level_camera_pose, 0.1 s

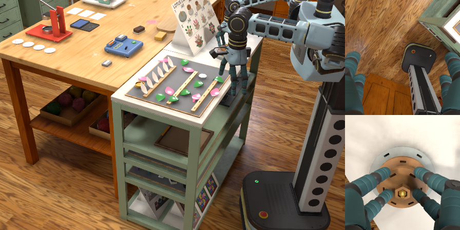R 315 989 2013, -5 100 -5, -72 0 69, 31, tips 19 -24 131, 19 23 131, -19 23 131, -19 -23 131. L 226 729 1206, 0 100 0, -22 0 97, 112, tips 19 66 131, 19 -66 131, -19 -66 131, -19 66 131. Base. Camera 1918, 2 59 81, 100 -3 0
R579747753495600495428500569031t500500500i500500500m500500500r500500500 L557682551500600500478500597112t500500500i500500500m500500500r500500500 B500500500

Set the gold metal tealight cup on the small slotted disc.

R579741753495600495428500569038t500494500i500506500m500507500r500493500
